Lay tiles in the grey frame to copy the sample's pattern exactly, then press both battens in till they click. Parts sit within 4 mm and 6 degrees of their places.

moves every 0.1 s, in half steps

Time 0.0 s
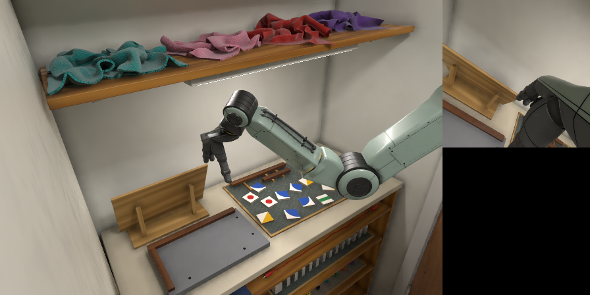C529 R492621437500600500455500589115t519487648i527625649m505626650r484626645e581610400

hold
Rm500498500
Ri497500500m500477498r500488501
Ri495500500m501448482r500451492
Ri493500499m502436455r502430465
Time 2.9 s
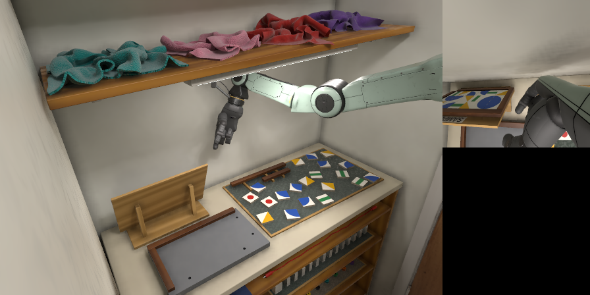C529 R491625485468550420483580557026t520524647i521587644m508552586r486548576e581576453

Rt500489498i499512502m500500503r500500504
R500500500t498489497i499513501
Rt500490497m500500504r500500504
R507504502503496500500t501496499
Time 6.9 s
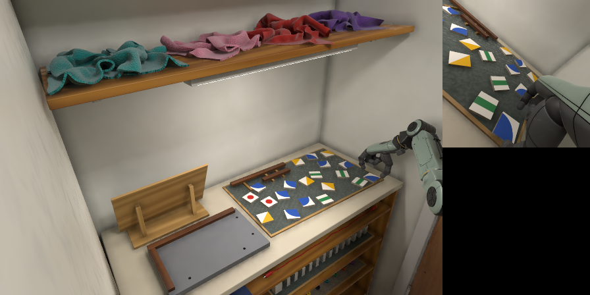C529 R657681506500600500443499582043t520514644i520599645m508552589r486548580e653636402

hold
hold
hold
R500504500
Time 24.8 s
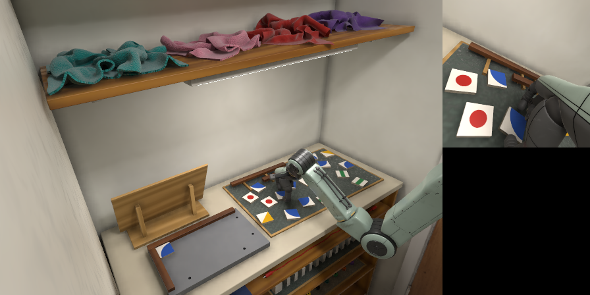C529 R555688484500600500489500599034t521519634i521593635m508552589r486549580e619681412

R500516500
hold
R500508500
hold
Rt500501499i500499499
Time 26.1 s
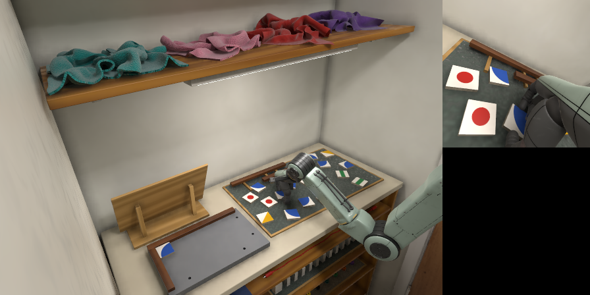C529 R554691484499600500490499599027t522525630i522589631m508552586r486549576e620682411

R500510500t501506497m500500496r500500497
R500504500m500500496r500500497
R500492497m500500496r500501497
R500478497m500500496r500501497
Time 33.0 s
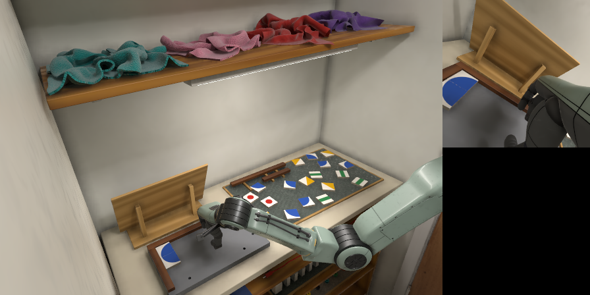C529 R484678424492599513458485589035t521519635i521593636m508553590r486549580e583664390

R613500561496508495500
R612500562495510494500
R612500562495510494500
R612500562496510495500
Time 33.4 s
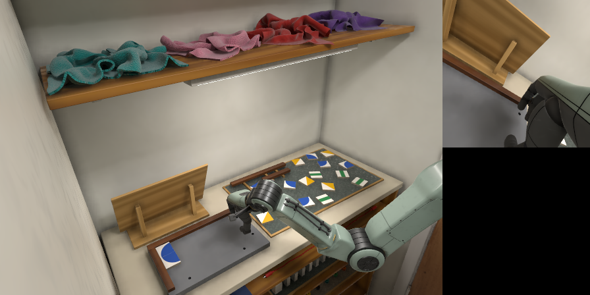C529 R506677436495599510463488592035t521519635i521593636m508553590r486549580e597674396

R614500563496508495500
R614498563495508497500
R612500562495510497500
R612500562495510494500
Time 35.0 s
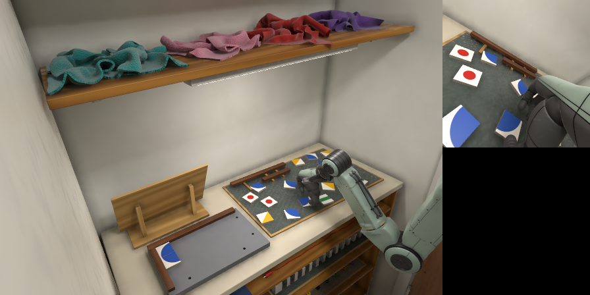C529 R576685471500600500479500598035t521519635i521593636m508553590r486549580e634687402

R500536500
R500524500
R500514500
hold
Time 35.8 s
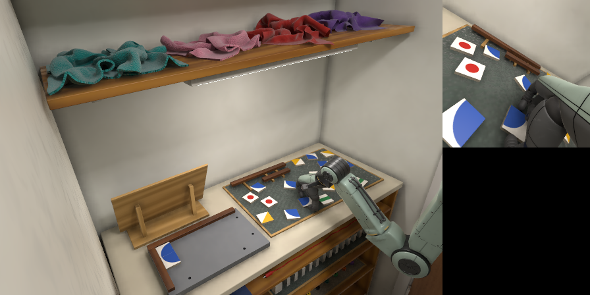C529 R576690471500600500480500598033t521520632i521592634m508553590r486549580e637687399

R500516500t502509495i502492495
R500514500t501510497i501490498
R500514500t500499502i500499501m500500499r500500499
Rt499501502i500497500m500500496r500500497
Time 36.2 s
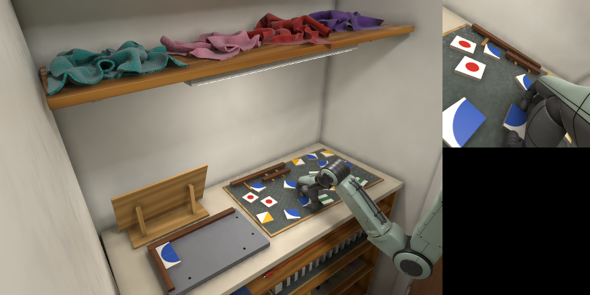C529 R576691471500600501480499598028t522524630i522588631m508553589r486549579e638688398

Rt500504502i501495500r500500496
Rm500500496
Rt500507498i501492498m500500496r500500497
R500508500t500507497m500500496r500500497
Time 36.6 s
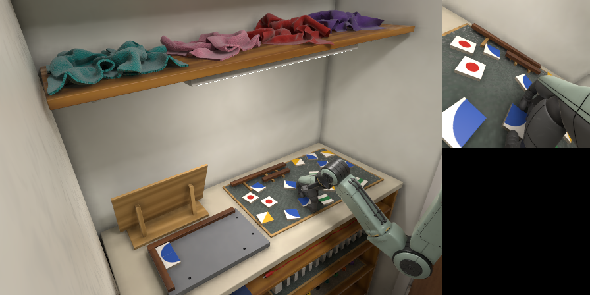C529 R576692471500600501480499598027t522525630i522588630m508553583r486549575e638688399

R500502500
R499490498m500500496r500501497
R497472497
R493446495500496500500m500500497r500501497
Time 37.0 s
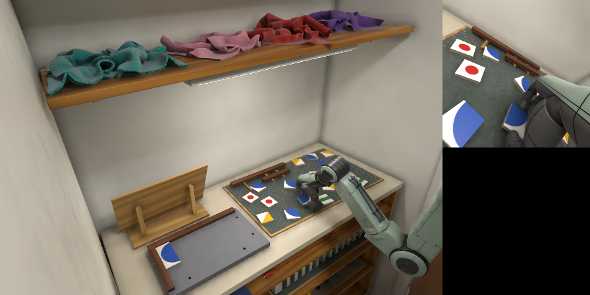C529 R576687471500600500479500598027t522525629i522588630m508553579r486550572e636687400

R479430491500490500500m500501497r500501497
R442444476503474500500
R408468460504458502500m500501498r500501498
R390486452504450502500
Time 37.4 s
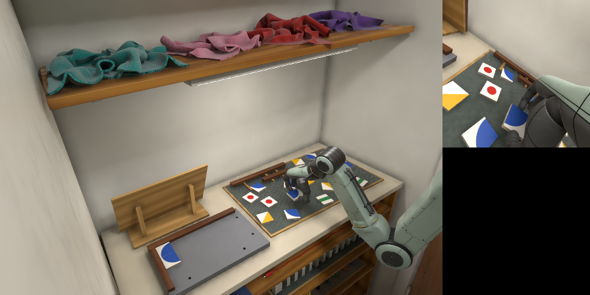C529 R561677465499600503457497590027t522525629i522588631m508554576r486551568e627685405

R386494450503448503500
R389500450504448505500
R390500452502446506500
R389500450502446506500
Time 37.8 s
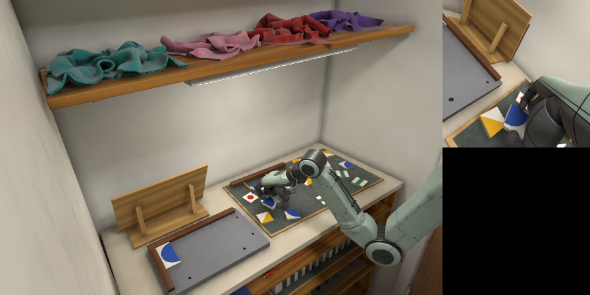C529 R535677455496600505425494566027t522525629i522588631m508554576r486551568e618682406

R387500452502448506500
R387502452501448507500
R387500452501448510500
R390500452501448510500
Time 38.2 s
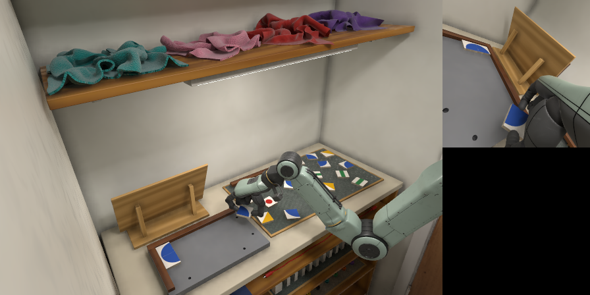C529 R510677444491600504406490531027t522525629i522588631m508554576r486551568e607678409

R390500452499448508500
R389500453499448508500
R389500453499448508500
R397500457498452507500
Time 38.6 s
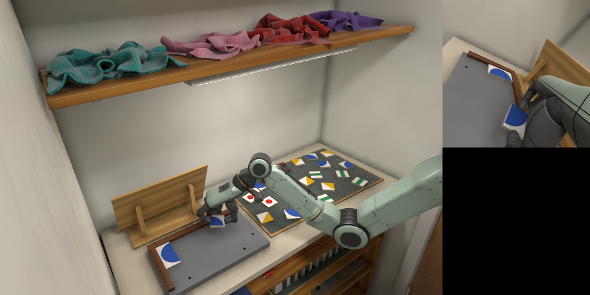C529 R485677434487599500401487492027t522525629i522588631m508554576r486551568e593669413

R406500462497458508500
R416502467497462508500
R428504472498468507500
R435506474497470505500
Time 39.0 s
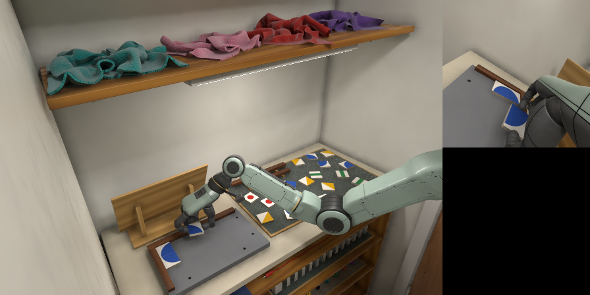C529 R469677428484599495407483468027t522525629i522588631m508554576r486551568e580656416

R439510476497472505500
R449518480498478504500
R460526484498482504500
R478518493
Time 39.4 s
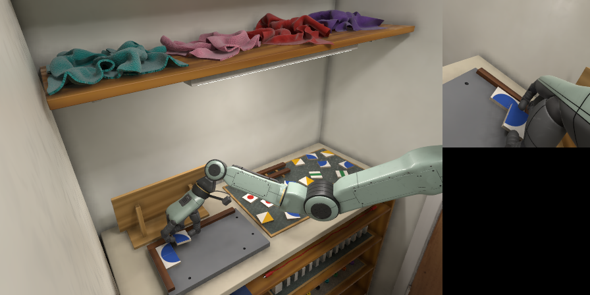C529 R457681423484598490415481451027t522525629i522588631m508554576r486551568e570644418

R494506500
hold
hold
R500514500498500501500
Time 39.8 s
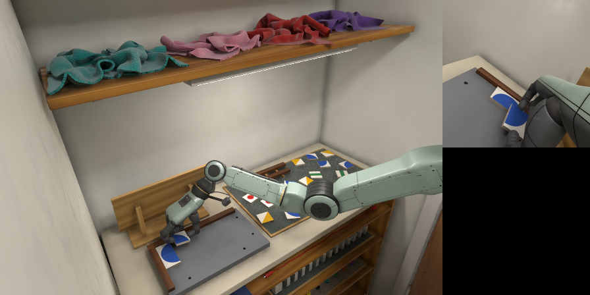C529 R457682423483598490415480451027t522525629i522588631m508554576r486551568e570644418

R502524499497500503500
R500524500
R497514500
R494506502
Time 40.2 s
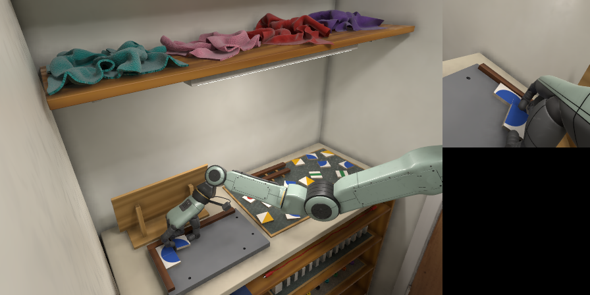C529 R456686422482598489415479451027t522525629i522588631m508554576r486551568e570644419

R494502502
R496500501
hold
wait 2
R500502500t500503499i500496499
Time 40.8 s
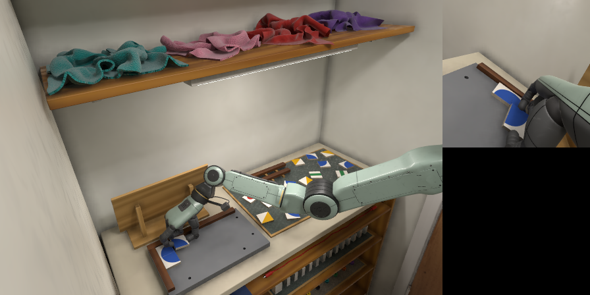C529 R455686423482598489415479451027t522525629i522588631m508554576r486551568e569643419

Rt501500500i500499500
R500498500t500499500i500501500
R500494500
R498490501t499498500i500501500
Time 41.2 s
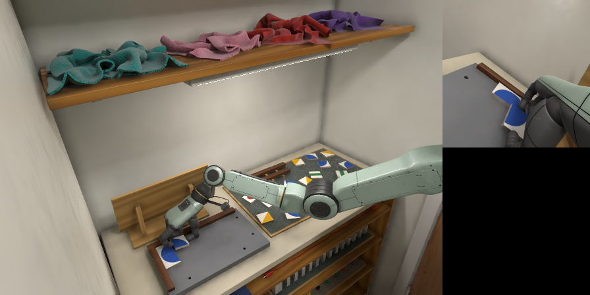C529 R455686423482598489415479451029t522524629i522590631m508554576r486551568e569643419

R498490501502498499500
R495494497t497496505i499504505m500500501r500500501
R489496493500500500500t498497505i499503505m500499506r500498506
R490496495m500500507r500497508
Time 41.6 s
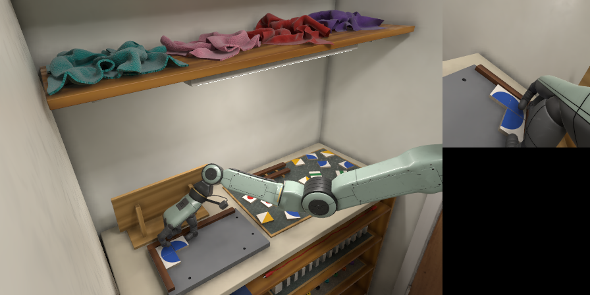C529 R454685422482598489416479451035t520520633i521593635m508554578r486550570e568641419

R497490497t501500501m500500507r500498507
R501476502t501500501m500499506r500500504
R507464505
R531472524500504500500m500499504r500500502
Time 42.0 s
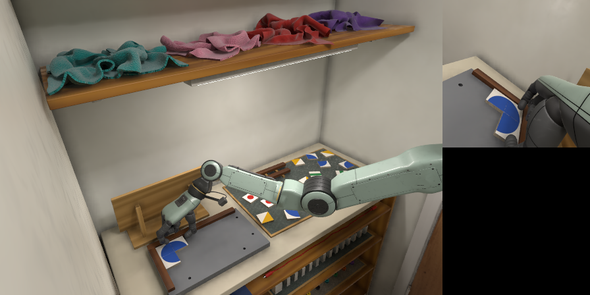C529 R454680422482598489416479451034t520519635i521593636m508552586r486549577e568640419

R558490540502508499500r500500502
R578498554502510496500m500500502
R591496567502512496500r500500501
R598496571502512496500
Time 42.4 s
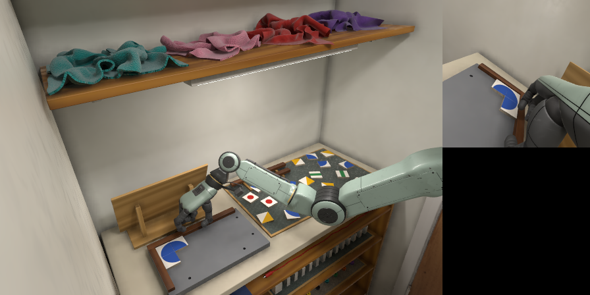C529 R470678434482598492412481457034t520519635i521593636m508552589r486549579e579654422

R602498573500512494500
R605498576500512494500
R605498576500512494500
R602498576500510494500
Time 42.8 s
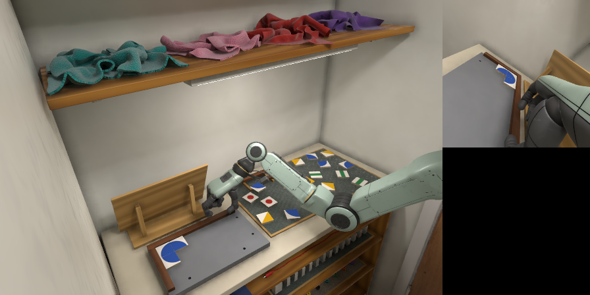C529 R493677449484599495408483466034t520519635i521593636m508552589r486549579e593664426

R602496576502510493500
R603496577502510493500
R603496577500510494500
R603498577500510494500
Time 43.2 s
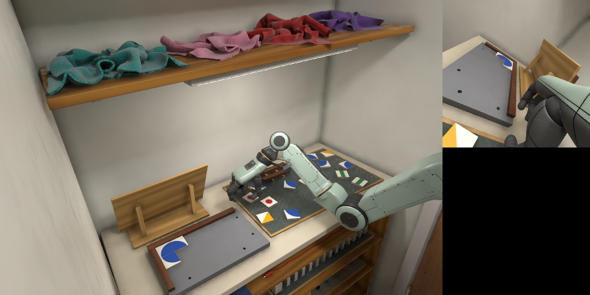C529 R516676466487599497405486473034t520519635i521593636m508552589r486549579e605669431

R603496577502508493500
R603498577501508492500
R602496579500508494500
R602496579500506494500
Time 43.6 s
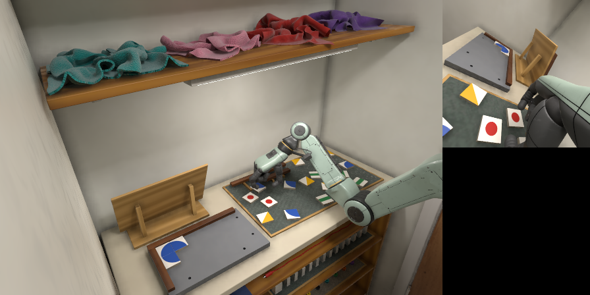C529 R539675482490599498403489479034t520519635i521593636m508552589r486549579e615670437

R602498579500506494500
R602498579500510494500
R602500579502514493500
R600500577500518494500
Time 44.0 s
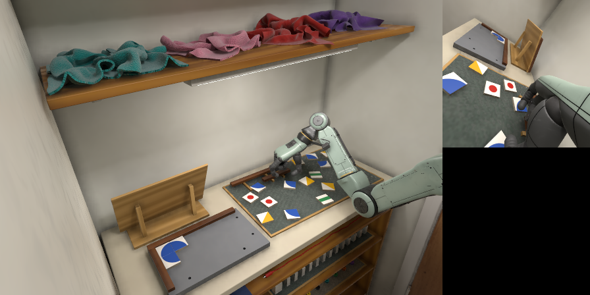C529 R562674499493600499401493487034t520519635i521593636m508552589r486549579e625669444

R602500576500522494500
R602502579500524494500
R602504579500520494500
R600504577500516494500
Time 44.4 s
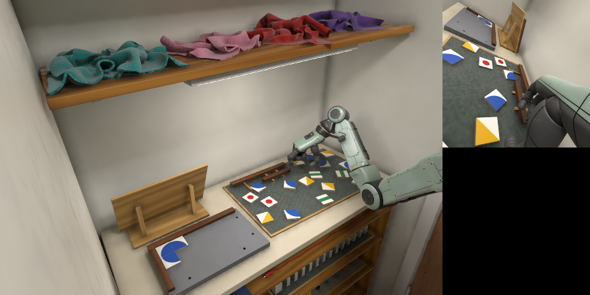C529 R585675516496600500400496503034t520519635i521593636m508552589r486549579e635667451

R599506578502512496500
R598512577502504496500
R598520574500494494500
R578528560502488496500
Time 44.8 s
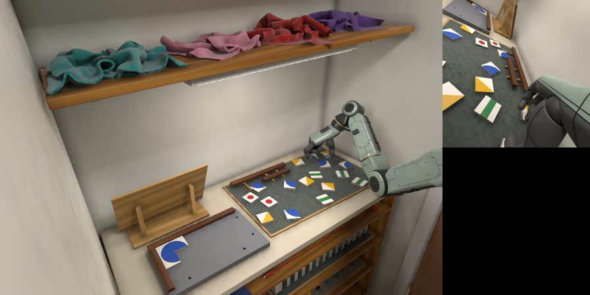C529 R608678532499600499400499506034t520519635i521593636m508552589r486549579e645660460

R549536539503486497500
R524530519503490497500
R507512505502496499500
hold
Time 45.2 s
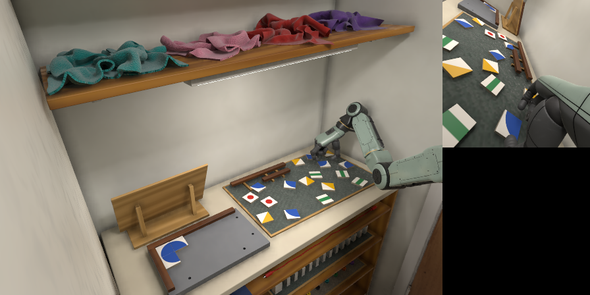C529 R615684538499600500400499499034t520519635i521593636m508552589r486549579e648657463

hold
R498504501
R498520501
R499536498499500498500
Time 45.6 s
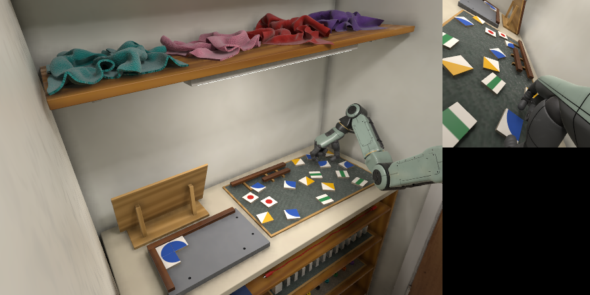C529 R615687538500600500400500499034t520519635i521593636m508552589r486549579e648658463

R499536498
R500526500
hold
R499510498
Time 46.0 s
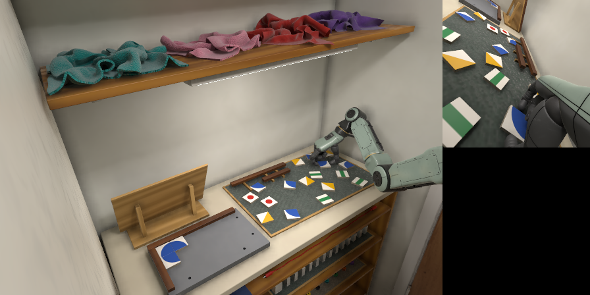C529 R615690538500600500400500499034t520519634i521593635m508552589r486549579e648659462

hold
Rt501500500
Rt501502497i501498497
R500514497t502505494i502495495
R500516497t502508495i502491496
R502514499t501510497i501489498
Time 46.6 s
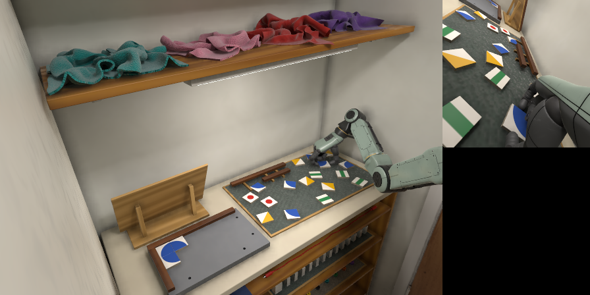C529 R615691538500600500400500499028t522524629i522590631m508552589r486549579e647659461

R502514499t499500502i500498500
Rt499501502i500496500m500500497r500500497
Rt500504501i501494499m500500496
Rt500503501r500500496
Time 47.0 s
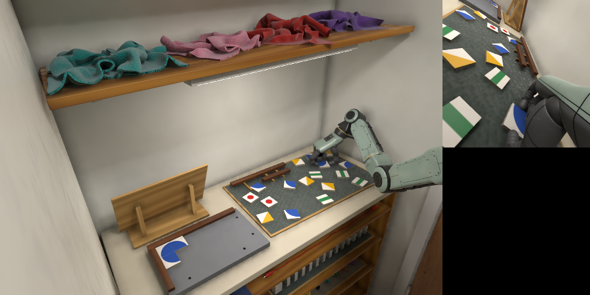C529 R615692537500600500400500499027t522525630i522589630m508552587r486549577e647659461

Rt500506497i501491498m500500496r500500497
R503510500m500500496r500500497
R503502500m500500496r500500497
R504490499i501492499m500500496r500501497
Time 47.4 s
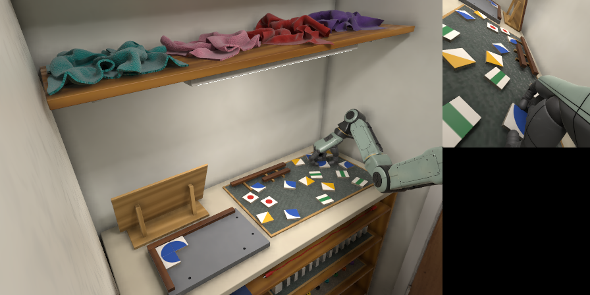C529 R615692538500600500400500499026t522525629i522589630m508552582r486549573e647659461

R502472499
R491442492502506499500m500500496r500501497
R476426481500512500500
R444442456500512503500m500501498r500501497
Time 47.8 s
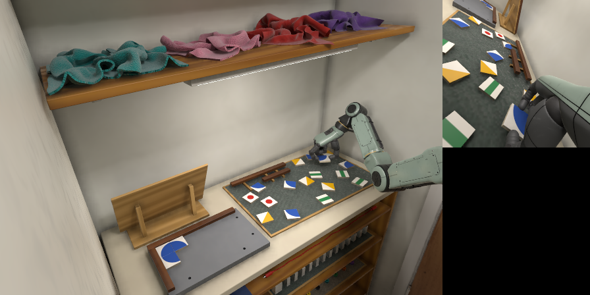C529 R613681536500600500400500504026t522525629i522588630m508552577r486550570e646659461

R414470434500508503500
R398488421500498503500
R396496418498488504500
R398500418498482504500
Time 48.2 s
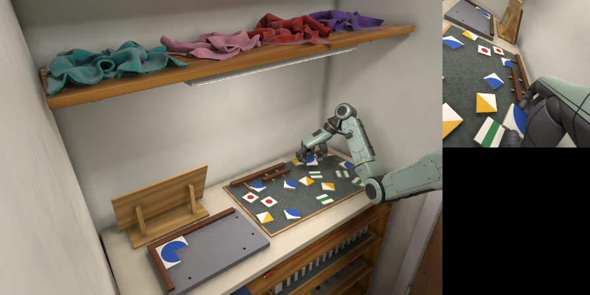C529 R591676520498600501400498503027t522525629i522588630m508553577r486551568e637666453

R398500418500480506500
R398498418498476507500m500501499r500501499
R398500418497474505500
R398500418498478504500
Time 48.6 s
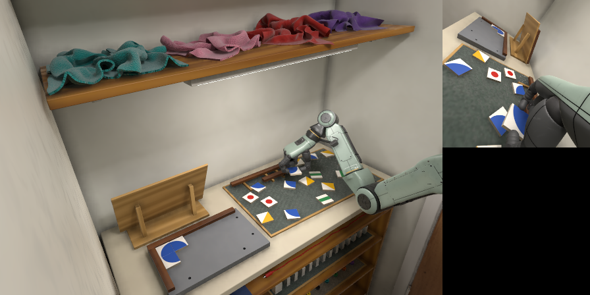C529 R568676502495600500401495486027t522525629i522588630m508554576r486551567e627669446

R400498417498484504500
R401498416498488504500
R401498416498488504500
R403498415498486504500
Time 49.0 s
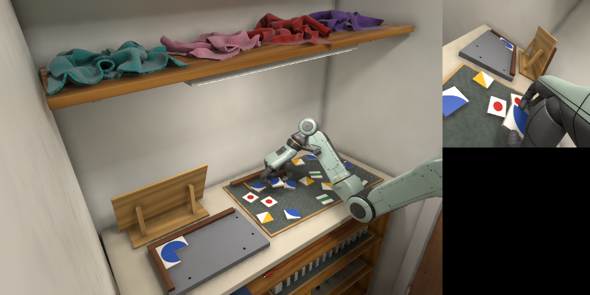C529 R545676484493600498403493475027t522525629i522588630m508554576r486552567e616670439

R403498415498486504500
R403498415498488504500
R403498415498488504500
R403500415498488504500
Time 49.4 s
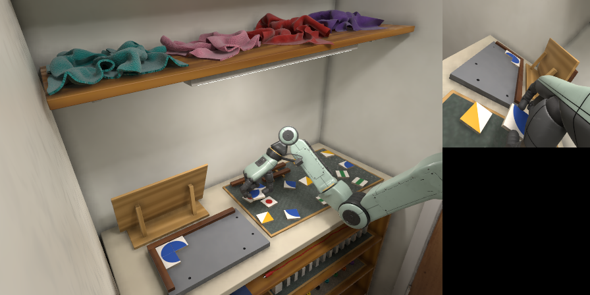C529 R523676465492600497407491465027t522525629i522588630m508554576r486552567e606668432

R403500415497488505500
R403500415498490507500
R405500413500492506500
R405500413498492507500
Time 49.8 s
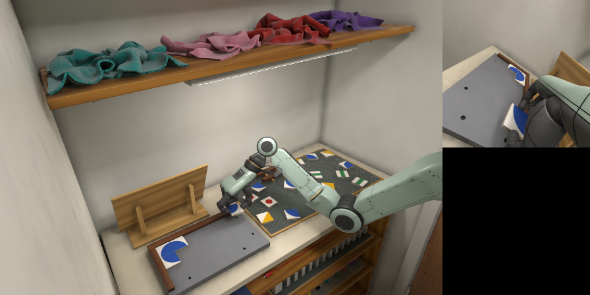C529 R501676446489599495410488458027t522525629i522588630m508554576r486552567e595665425

R405502413497492505500
R405504413497494505500
R405504413498494507500
R405506413498494507500
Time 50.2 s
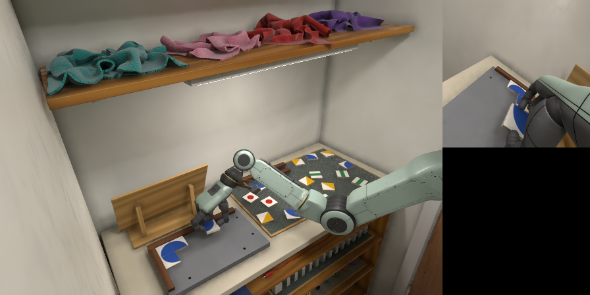C529 R480677426487599492413485453027t522525629i522588630m508554576r486552567e583659418

R410512417497496508500
R431522438498496507500
R457528463500498506500
R481518484
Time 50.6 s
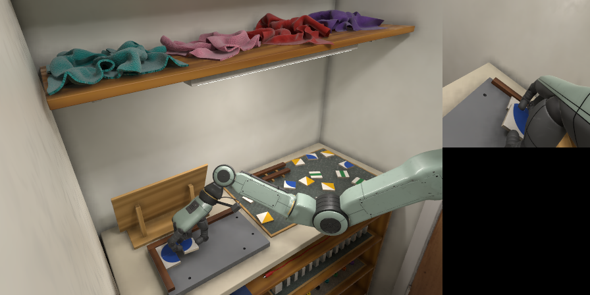C529 R465680413485598490415482450027t522525629i522588630m508554576r486552567e575653412

R494506500
R500500503
hold
R501502502
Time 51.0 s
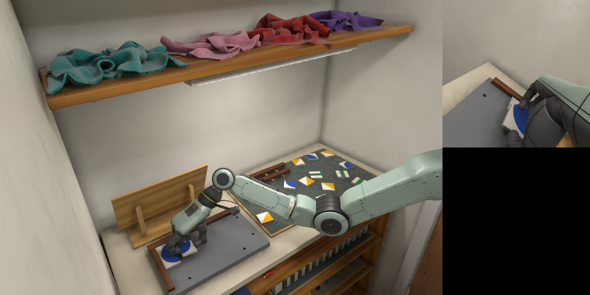C529 R463682412483598490415481451027t522525629i522588630m508554576r486552567e575653412

R500510503498500501500
R500520503497498503500
R498522501
R496516501
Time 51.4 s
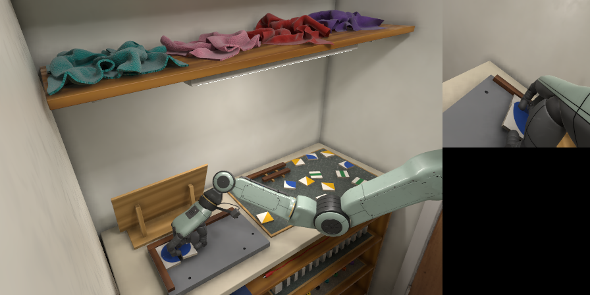C529 R463685412482598489416479450027t522525629i522588630m508554576r486552567e576654413

R494508502
R494500502
hold
hold
hold
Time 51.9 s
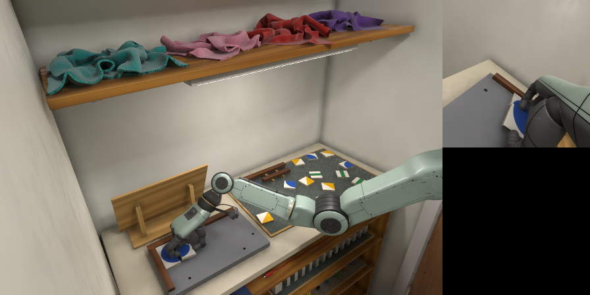C529 R462686412482598489416479450027t522525629i522588630m508554576r486552567e575653413

R500502500t500503499i500496499
Rt501500500i500499500
R499496498t500499500i500501500
R499492498
